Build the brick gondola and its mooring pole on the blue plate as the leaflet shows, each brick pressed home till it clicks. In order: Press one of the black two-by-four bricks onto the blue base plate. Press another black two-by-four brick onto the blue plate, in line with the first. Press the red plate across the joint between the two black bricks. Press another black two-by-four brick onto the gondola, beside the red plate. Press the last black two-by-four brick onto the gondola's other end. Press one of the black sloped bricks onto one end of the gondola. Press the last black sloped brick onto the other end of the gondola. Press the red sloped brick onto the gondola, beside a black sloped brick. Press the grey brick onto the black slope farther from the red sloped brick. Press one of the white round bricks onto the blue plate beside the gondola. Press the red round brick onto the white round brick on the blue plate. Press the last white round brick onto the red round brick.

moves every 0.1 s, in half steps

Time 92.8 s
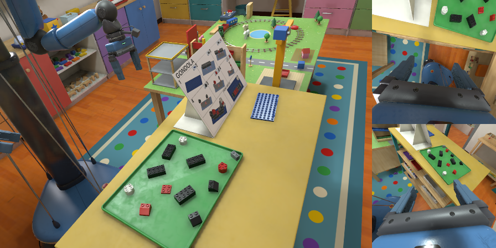C540 R357613379582553521543465417094e260577431 L430613466516596478451488414094e343577485

hold
B500502496
B500507486
B501515472
B502522459
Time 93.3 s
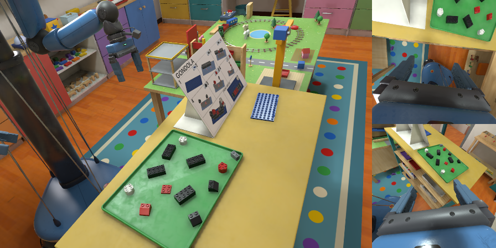C540 R355613378584553516538465414094e261577434 L432612460515596477446489417094e346577485

B502527447
B502531439
B503535433
B504537429
B504536428
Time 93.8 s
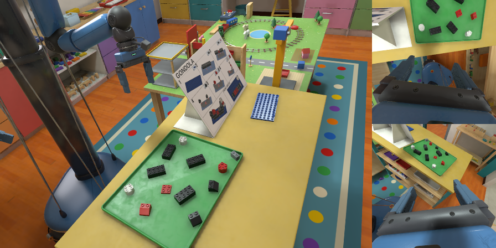C540 R348613377585553494516465408094e270577453 L444613437509596474427488433094e365577482

B504535431
B503532436
B503528443
B502523453
B501517466
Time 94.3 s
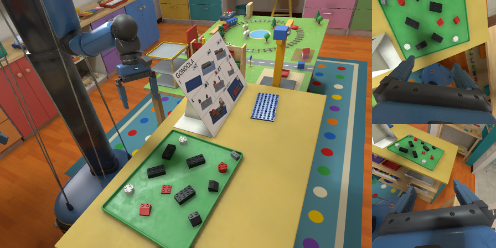C540 R341613376581553476495465406094e282577468 L448613414503596473414488450094e381577474

B500511479
hold
B497504497
B492509495
B486517491
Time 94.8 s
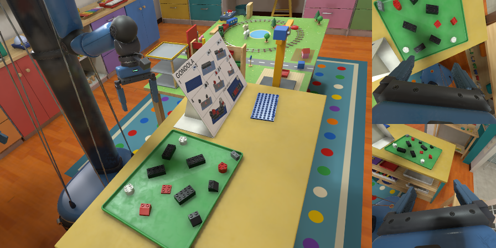C540 R340613377581553473492465407094e286577472 L448612411502596473412489453094e385577474

B482524488
B479529486
B476532484
B474534482
B474535481
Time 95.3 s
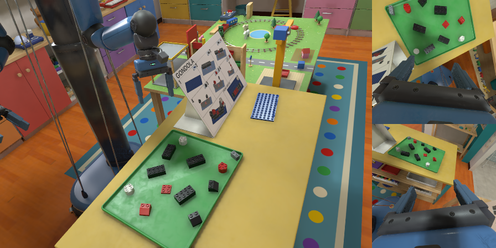C540 R351613392579553468486465407094e301577489 L461613420500596472410488459094e400577485

B474534481
B475532482
B478529484
B481525487
B485520490
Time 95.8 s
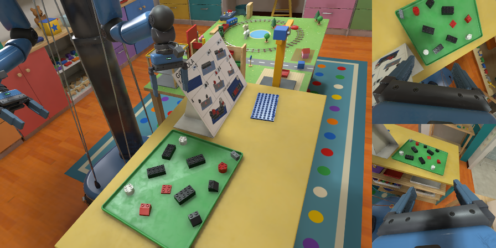C540 R361613406576553463481465408094e317577505 L473613426498596472407488465094e416577495

B489514493
B494507496
hold
hold
hold
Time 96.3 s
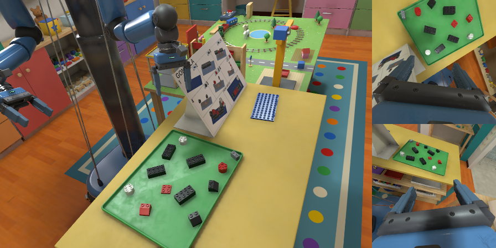C540 R362613407576553463480465409094e321577509 L474613427498596472407488465094e420577497

hold
hold
hold
L501506488499514494485
L502510471498532486500
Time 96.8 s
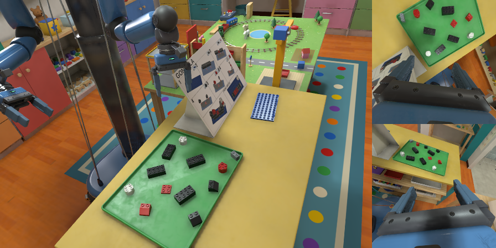C540 R363613408576553463480465409094e321577509 L474614425499596472404491473094e420577497

L502516457497548480500
R498500499 L501520448496558475500
L503522445496562472500
L506522445498564473500
L505522446500564473500
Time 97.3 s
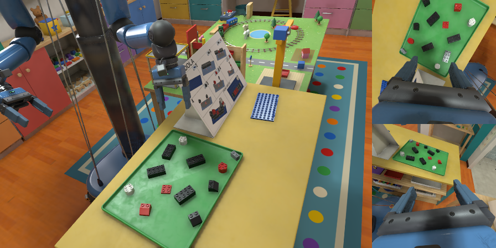C540 R363613407576553463480465409094e321577509 L475619410505595469406515529079e425578493

L503520445502562474500
L502522447504564475500
L502522447506564475500
L503522445506562475500
L503522445506564475500
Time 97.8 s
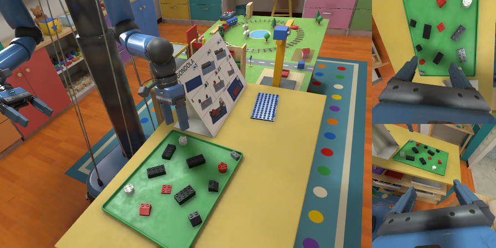C540 R363613407576553463480465409094e321577509 L476626395510595469446531578079e431577484

L503522445508564476500
L503520445508564476500
L502520447508564476500
L502522447508564476500
L502522447510564477500
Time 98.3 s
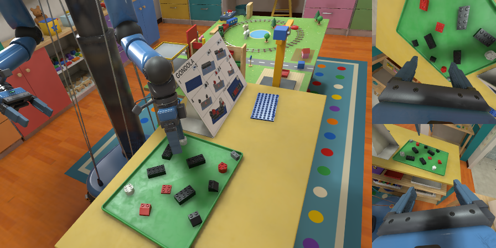C540 R363613407576553463480465409094e321577509 L477632380513595470509529595079e436576472

L504522448512564477500
L501524448514564478500
L503526450517564480500
L503530452516564482500
L503532460516560485500
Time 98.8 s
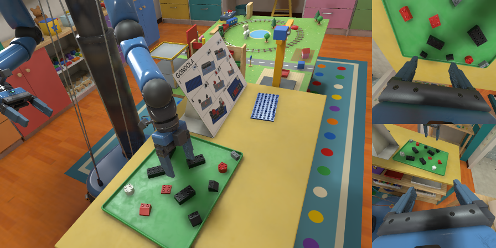C540 R363613407576553463480465409094e321577509 L478639367514596475563511577079e441570455

L500532473514548488500
L499528484509532492500
L499524494504516495500
L501518498
hold
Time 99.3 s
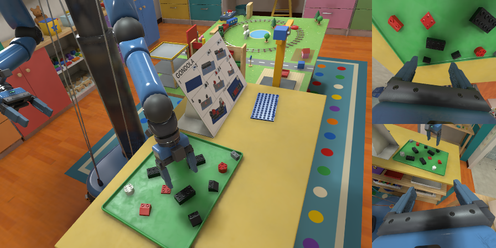C540 R363613407576553463480465409094e321577509 L478647363515597479581500558079e444566447

hold
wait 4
L497500500
hold
hold
hold
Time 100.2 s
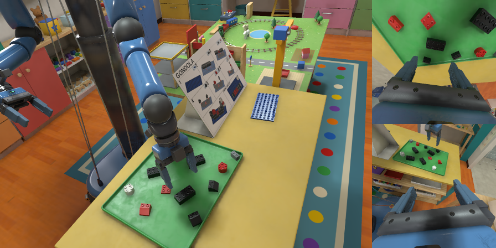C540 R363613407576553463480465409094e321577509 L478647363515597479581500558079e443566447

R500504500 L500504500
R500518500e500518500 L500516500e500518500
R500534500e500536500 L500532500e500536500
R500544500e500544500 L500546500e500542500
R500546500e500542500 L501548498e502540497
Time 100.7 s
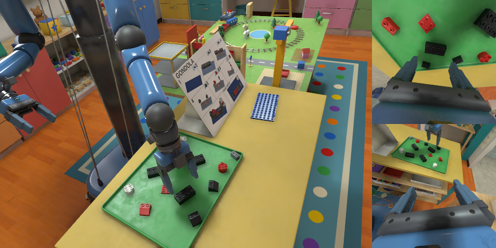C540 R363621407576553463480465409094e321583509 L478656363515597479581500558079e444572446

R500544500e500542500 L501544498e501540498
R500532500e500540500 L500530500e499544504
R499514502e500526500 L500514500e498530506
hold
hold
